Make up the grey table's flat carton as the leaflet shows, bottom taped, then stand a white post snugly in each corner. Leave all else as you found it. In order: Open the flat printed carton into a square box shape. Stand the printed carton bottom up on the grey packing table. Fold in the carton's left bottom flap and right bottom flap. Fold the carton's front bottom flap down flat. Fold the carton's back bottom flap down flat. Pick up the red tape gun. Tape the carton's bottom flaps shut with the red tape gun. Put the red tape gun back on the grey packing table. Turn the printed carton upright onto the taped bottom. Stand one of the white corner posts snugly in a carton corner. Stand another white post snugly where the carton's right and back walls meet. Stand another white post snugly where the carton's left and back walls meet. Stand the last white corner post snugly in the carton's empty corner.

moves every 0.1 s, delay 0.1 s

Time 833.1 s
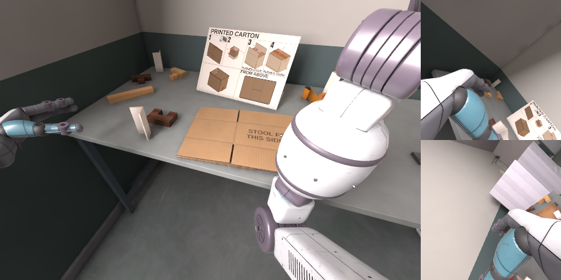C543 R597511349530510595595496470119t521486652i530630654m506630655e547621297 L406561345578513561562499421119t521513652i530370654m506370654e389636210 E493543

hold
R500498500 L500498500
R500493499e500494500 L500493500e495491497
R500487499e500487498 L500486500e492483495
R500481498e500481496 L500480499e492476494
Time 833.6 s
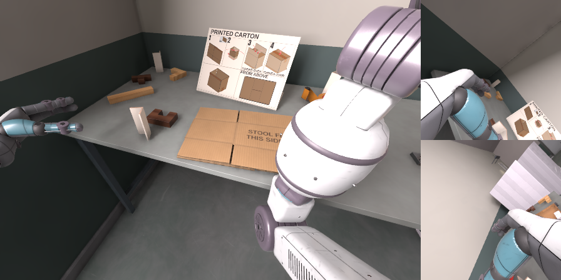C543 R597510350530510595595496470119t521486652i530630654m506630655e547622297 L406560346578512561562499421119t521513652i530370654m506370654e388636210 E493543

R500477499e499477498 L500477499e492474495
R501472500e499473502 L500473500500500500500e491472498
R500472500501500500500e499473503 L500472500e492473500
R500475500e500476501 L500475500e494476499
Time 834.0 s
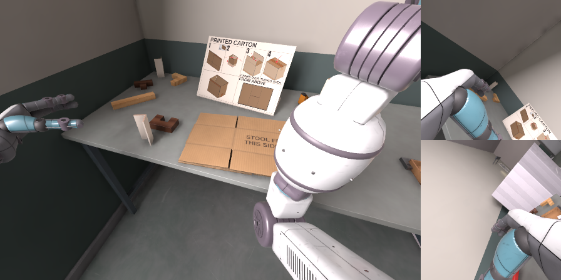C543 R597509352530510595595496470119t521486652i530630654m506630655e546621300 L405559348578512561562500421119t521513652i530370654m506370654e384635211 E493543

R500480500500500500500e500480497 L500480500e497478498
R500480500e500479497 L500480500e498478498
R500479500e499478498 L500478500e498478499
R500477500e499477499 L500477500e497477499
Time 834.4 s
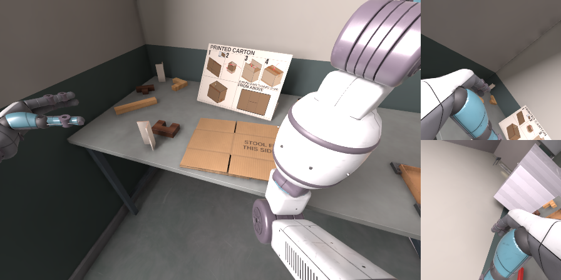C543 R596509354530510595595497470119t521486652i530630654m506630655e546621302 L405558350578512561562500421119t521513652i530370654m506370654e382634213 E493543

R500477500e499478498 L500478500e497477499
R500478500e499478498 L500478500e498477498
R500479500e499479497 L500479500e498478498
R500478500e499478498 L500478500e498477499
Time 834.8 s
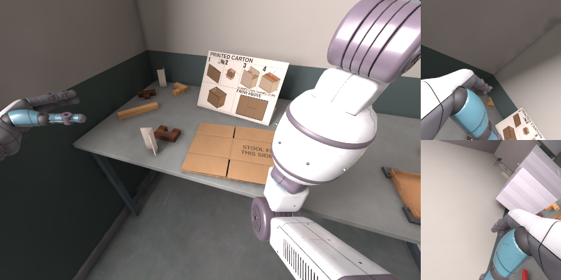C543 R596509356530510595595497470119t521486652i530630654m506630655e545620303 L405558352578512561562500421119t521513652i530370654m506370654e381634215 E493543

R500477500e499477498 L500478500e498477499
R500479500e499479496 L499479500e499477498
R500480500e499479494 L499480500e499477497
R500481500e499480493 L500480500e499476496
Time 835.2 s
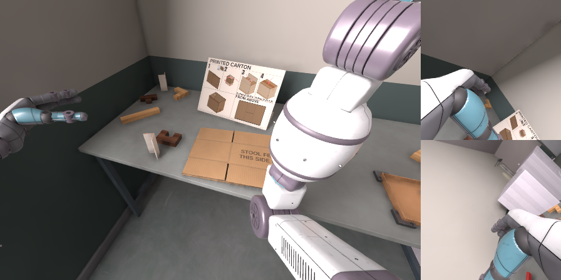C543 R596509359530510595595497470119t521486652i530630654m506630655e545621305 L404559355578512561562500421119t521513652i530370654m506370654e380634217 E493543

R500484501e499482489 L501484500e500477494
R500491501e499489487 L501491500e501481492
R500497501e499495491 L500498501e500490494
R500501501499500500500
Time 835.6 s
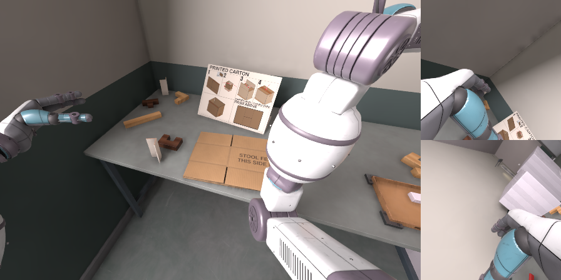C543 R595513362530510595595497470119t521486652i530630654m506630655e544623304 L404562358578512561562500421119t521513652i530370654m506370654e379634218 E493543

hold
L500498500500500500500
hold
L500498499
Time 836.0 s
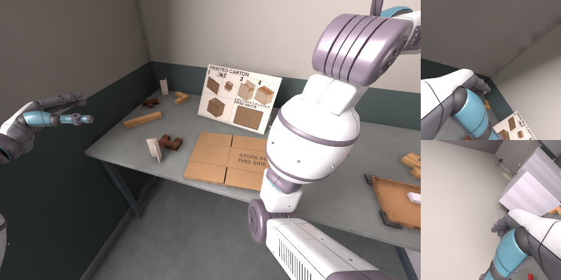C543 R595513362530511595595496470119t521486652i530630654m506630655e544623303 L404563358578512561562499421119t521513652i530370654m506370654e379633217 E493543

B501502492
B504507476
R499500501 B507512457
L499501502 B510515444
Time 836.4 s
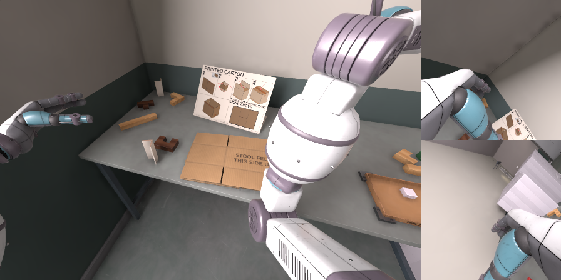C543 R595513362531510595595497470119t521486652i530630654m506630655e542623304 L404562358578512561562500421119t521514652i530370654m506370654e379633215 E493543

B511516439
B510515443
B508512455
B505507473
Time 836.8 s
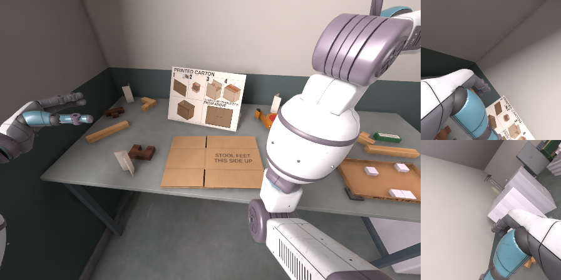C543 R595513362530511595595496470119t521486652i530630654m506630655e544623303 L404563358578512561562499421119t521514652i530370654m506370654e379633217 E493543

hold
hold
hold
hold
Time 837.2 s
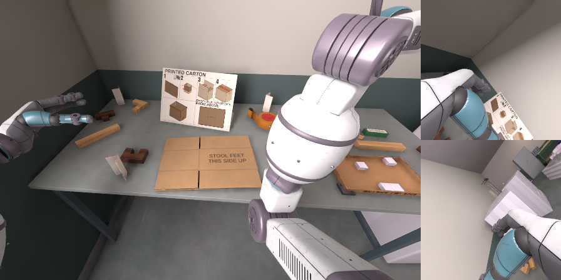C543 R595513362530511595595496470119t521486652i530630654m506630655e543623303 L404563358578512561562499421119t521514652i530370654m506370654e379633217 E493543

hold
hold
Lm500501500
Li498500500m500515501
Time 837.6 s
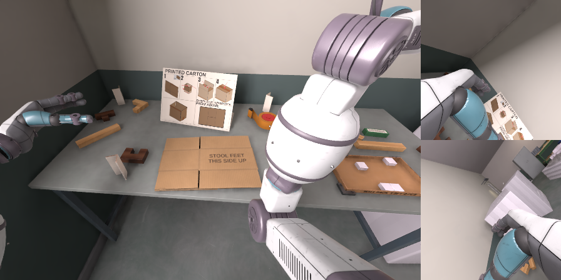C543 R595513362530511595595496470119t521486652i530630654m506630655e544623303 L404563358578512561562499421119t521514652i530370654m506370654e379633217 E493543

Li495500500m500553484
Li493500499m502569455
Li494500499m503552446
Lm502521461
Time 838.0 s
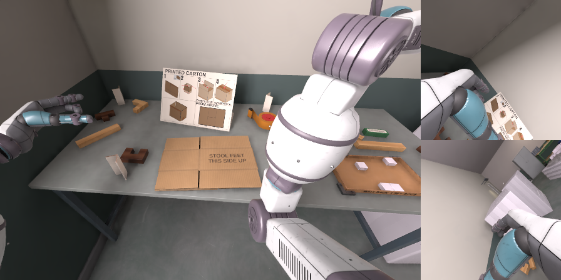C543 R595513362530511595595496470119t521486652i530630654m506630655e543623303 L404563358578512561562499421090t521514652i524371653m507435624e379633217 E493543

Lm501505484
Lm500502492
Lm500500495
hold
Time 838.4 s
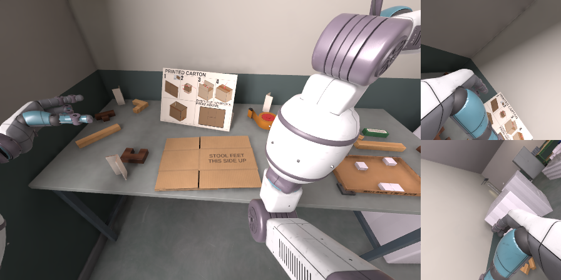C543 R595513362530511595595496470119t521486652i530630654m506630655e543623303 L404563358578512561562499421085t521514652i522371653m508446595e379633217 E493543

Ri499500500m500494500
Ri496500500m500465495
Ri494500499m501435470
Ri493500499m502438449
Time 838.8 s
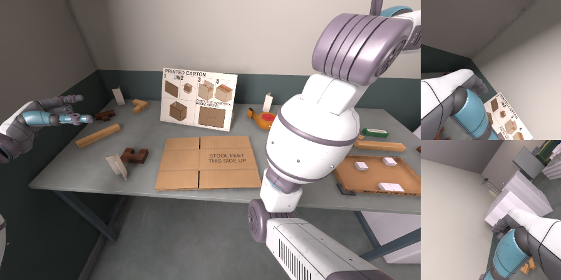C543 R595513362530511595595496470111t521486652i527629654m506605652e543623303 L404563358578512561562499421086t521514652i522371653m508445593e379633217 E493543

Rm503465448
Rm502489469
hold
Rm500499496
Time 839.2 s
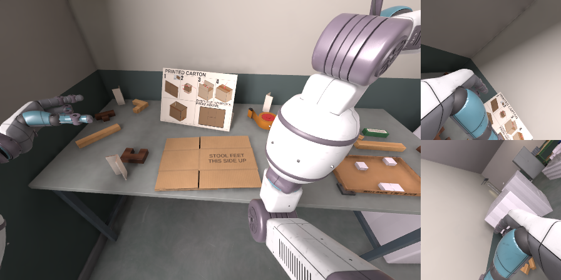C543 R595513362530511595595496470086t521486652i522630653m509555594e543623303 L404563358578512561562499421086t521514652i522371653m508445593e379633217 E493543

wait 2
R500499500
R501498500501501499500
R502496500501502498500
R502494501502503496500
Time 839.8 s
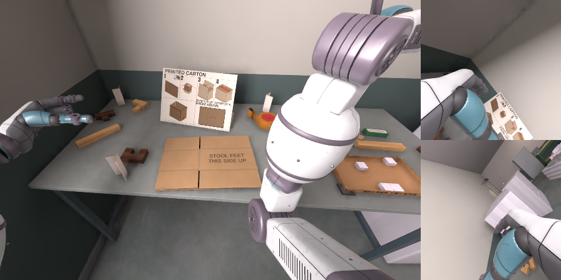C543 R595513362531510595595496469086t521486652i522630653m508555593e544623303 L404563358578512561562499421086t521514652i522371653m508445593e379633217 E493543

R503491501502503495500e514501500
R503490501503504495500e517501500
R503487501504504494500e518500501
R502486501504505492500e520501500
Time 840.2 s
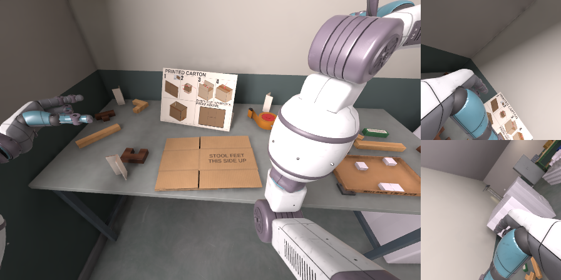C543 R597509363537504593593491464086t521486652i521630653m508555593e550623303 L404563358578512561562499421086t521514652i522371653m508445593e379633217 E493543

R502483501504505491500e523501499
R501482502505506490500e525500499
R500481502506506489500e528500498
R498481503506506487500e530501497
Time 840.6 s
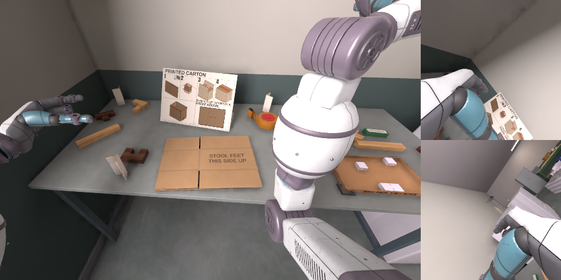C543 R598502363543495590588482457086t521486652i521630653m508555593e558623304 L404563358578512561562500421086t521514652i522371653m508445593e379633217 E493543

R496478503506505486500e532499497
R493479503506505484500e534498496
R490479504506505483500e537497495
R487480506506505481500e539496494
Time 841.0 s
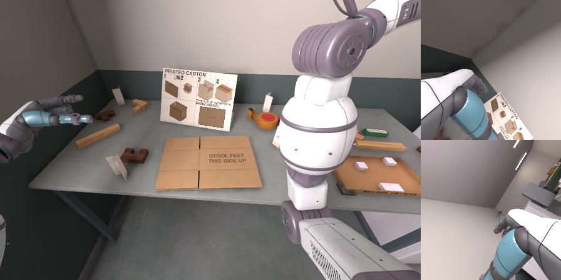C543 R596493364548478585580470448086t521486652i521630653m508555593e570622303 L404563358578512561562499421086t521514652i522371653m508445593e379633217 E493543

R485480508506504480500e540494493
R480483510506503479500e541493492
R476484511505502477500
R472488514504501475500
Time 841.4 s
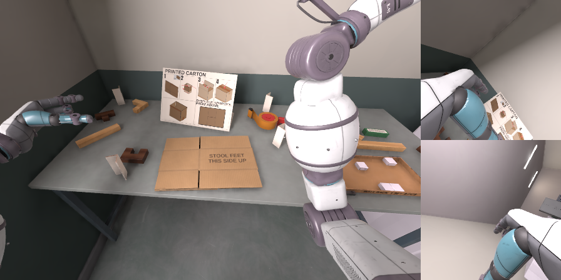C543 R590484367544458579565454439086t521486652i521630653m508555593e586620300 L404563358578512561562499421086t521514652i522371653m508445593e379633217 E493543

R468492516503499474500
R465497519502498473500
R463504523501497472500
R463512527498496470500
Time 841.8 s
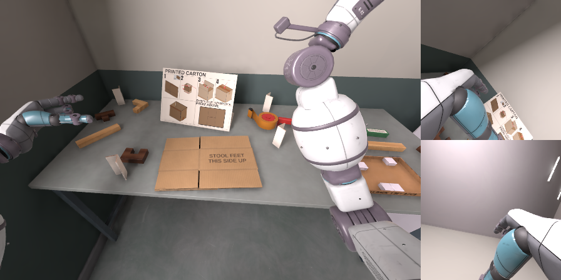C543 R576479373527442577545437437086t521486652i521630653m508555593e603615297 L404563358578512561562499421086t521514652i522371653m508445593e379633217 E493543

R464521530496495470500
R467529531493495470500e545477482
R470538534491495471500e543476482
R474546536488495471500e542473482
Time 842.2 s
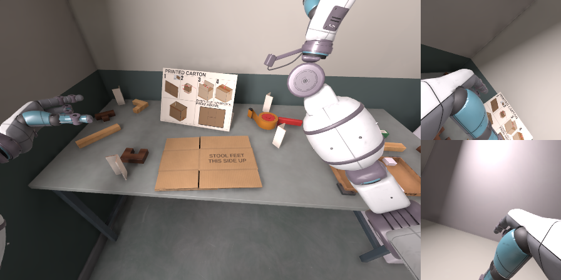C543 R559487385497440580518421442086t521486652i521630653m508555593e621607291 L404563358578512561562499421086t521514652i522371653m508445593e379633217 E493543

R476552538485494470500e541468483
R474555538480492470500e538463488
R470550534477489473500e531461496
R466542526475487477500e522462504
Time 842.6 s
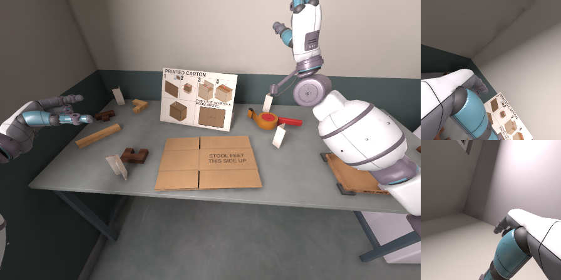C543 R547509401470465589486410459086t521486652i521629653m508555593e636595285 L404563358578512561562499421086t521514652i522371653m508445593e379633217 E493543

R465532517475487481500e515463508 L499500500
R469529511475489484500e511465509
R476528507475491485500
R482529504475493486500
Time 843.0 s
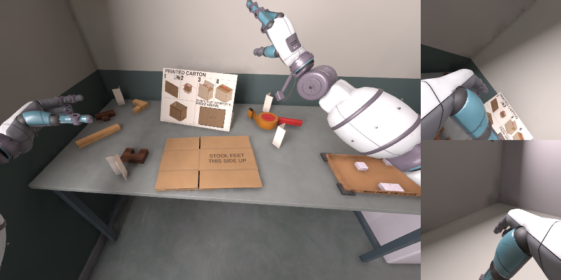C543 R533526410451506587465407486086t521486652i521629653m508555593e643581288 L404563358578512561562499421086t521514652i522371653m508445593e379633217 E493543

R488529501476494486500e509469506
R493530498477496487500e510466505
R500528497478498488500e511467502
R504528495478499488500e508473502
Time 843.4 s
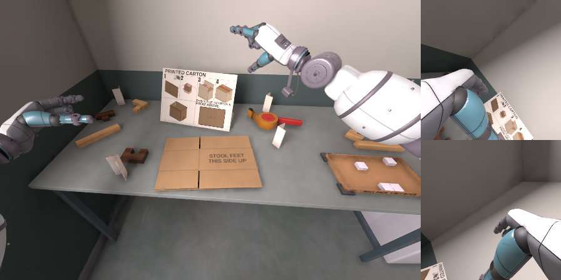C543 R527541410449543574447416513086t521486652i521629653m508555593e646570290 L404563358578512561562499421086t521514652i522371653m508445593e379633217 E493543

R509525494479500489500e507474501
R512524493480501489500e506477500
R514523492482502490500e506479498
R516521491483503491500e506482497
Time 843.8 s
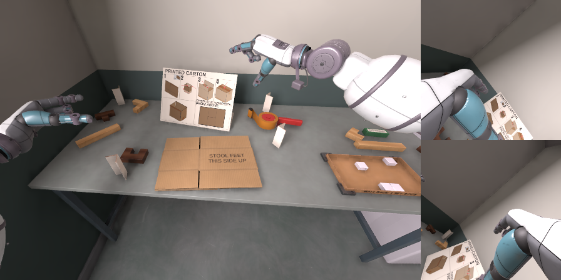C543 R531553407458571557435433536086t521486652i521629653m508555593e649559290 L404563358578512561562499421086t521514652i522371653m508445593e379633217 E493543

R517519490484504491500e505483498
R518517490485504492500e505485497
R518514491486504493500e504485498
R518512491488504493500e504486497
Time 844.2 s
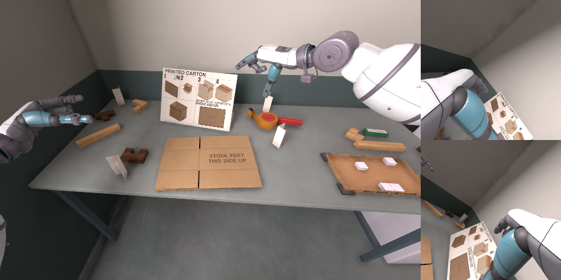C543 R538562403471586541431451553086t521486652i521629653m508555593e651552289 L404563358578512561562499421086t521514652i522371653m508445593e379633217 E493543

R517511491489504494500e503488498
R515508492490504495500e503491497
R513507493491503496500e502494498
R511505494493503496500e502494498
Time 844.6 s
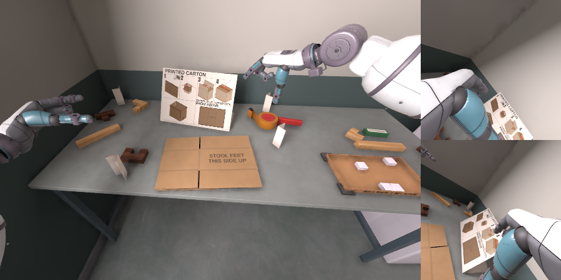C543 R546568398480594528431467564086t521486652i521629653m508555593e653547287 L404563358578512561562499421086t521514652i522371653m508445593e379633217 E493543

R509506495495502497500e502494498
R506503496496502497500
R504501497
R502501499
